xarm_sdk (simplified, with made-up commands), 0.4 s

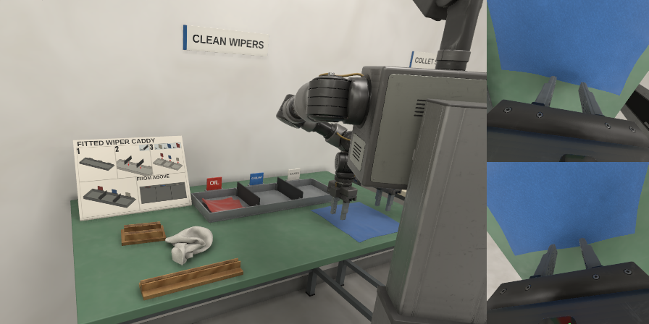R 559 -103 46, 0 0 -100, 85 53 0, 44. L 431 105 47, 0 0 -100, -85 -53 0, 44. Base. Camera -783 403 583, 96 7 -28, 9 -99 6
right.set_servo_cartesian([558.6, -102.9, 46.4, -180.0, -0.2, 121.8])
right.set_gripper_position(340)
left.set_servo_cartesian([430.9, 105.1, 47.2, 180.0, 0.1, -58.1])
left.set_gripper_position(343)
base.move(0.0, 0.0, 0.0)

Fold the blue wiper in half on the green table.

right.set_servo_cartesian([556.7, -101.8, 11.0, -180.2, -0.2, 121.7])
left.set_servo_cartesian([430.2, 102.9, 11.6, 180.1, 0.0, -58.1])
